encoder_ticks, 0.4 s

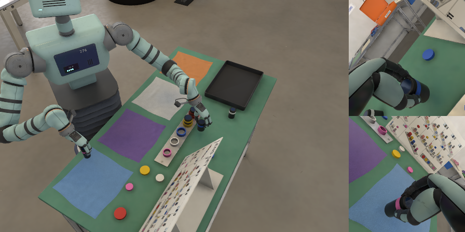R joints 33 39 -29 129 68 -108 67, 430 -129 96, 0 0 -100, 90 43 0, 22, tips 12 21 104, 17 56 105, 3 56 105. L joints 30 42 -2 97 56 -102 65, 555 400 86, 1 0 -100, -93 -38 -1, 30, tips 13 -18 104, 19 -61 105, 4 -61 105. Torso joints 256. Base. Camera 1206 -125 1103, -56 33 -76, 50 87 0
2420,2492,1716,3512,2827,823,2807,22,12,21,104,17,56,105,3,56,105,2385,2528,2026,3148,2680,892,2792,30,13,-18,104,19,-61,105,4,-61,105,256,0,0,2048

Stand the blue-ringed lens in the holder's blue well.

2420,2492,1716,3512,2827,823,2808,8,14,48,94,17,37,97,3,48,102,2354,2496,1994,3275,2696,785,2905,16,16,-47,94,17,-41,99,4,-49,101,256,0,0,2048
